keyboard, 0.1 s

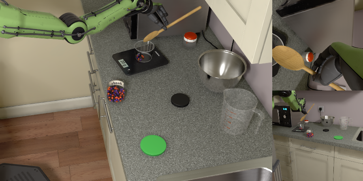R 147 912 1455, 64 75 -16, 18 6 98, 5, tips 14 34 125, 24 54 125, 7 54 125, -10 43 55. Camera 1106, 2 66 75, 100 -3 0

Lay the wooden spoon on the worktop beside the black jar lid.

> d4 r3 s11 i2 e3 j2 x5
